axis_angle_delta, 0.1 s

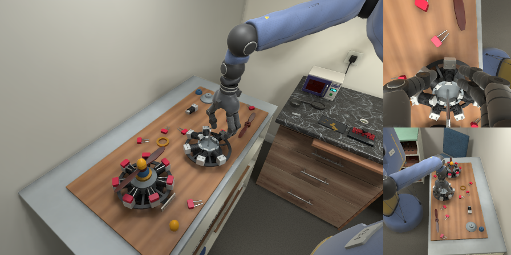R 634 -258 101, 0 4 -100, -100 1 0, 44, tips 0 -33 176, 15 33 178, -15 33 177. Base. Camera 249 267 672, 54 -51 -66, -66 -75 4

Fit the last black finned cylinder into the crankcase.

position: 3.0 -0.9 2.1; rotation: -0.28 -0.02 0.96 1.6; gripper: 5.3; thumb: 0.0 -0.5 0.0; index: 0.0 0.4 0.0; middle: 0.0 0.4 0.1
base: 0.0 0.0 0.0
